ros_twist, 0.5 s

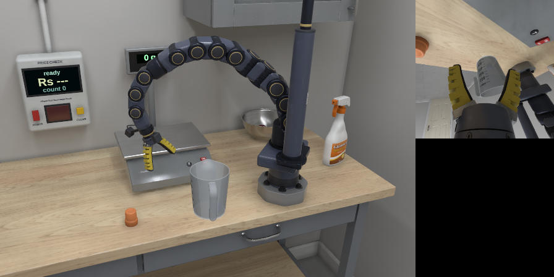R 342 210 150, -35 -14 -93, -30 -92 26, 70. Camera -245 1134 721, 38 -82 -42, -91 -42 1

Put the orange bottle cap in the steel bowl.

twist: {linear: {x: 0.031, y: 0.220, z: -0.056}, angular: {x: 0.22, y: -0.55, z: -0.01}}
gripper: {position: 0.068}
